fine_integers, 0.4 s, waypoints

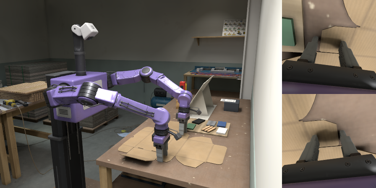R 627 -140 19, 0 9 -100, -4 -99 -10, 50. L 639 196 18, -1 -10 -99, -3 -99 10, 50. Base. Camera 971 -1110 574, -41 88 -23, 91 42 -1
62727,-14006,1885,-30459,554,-20,5034,63931,19587,1787,30366,-515,-86,5029,0,0,0

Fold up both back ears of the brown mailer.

62811,-13078,1330,-30560,520,19,5034,63907,18465,1248,30506,-565,-67,5029,-2,0,-2
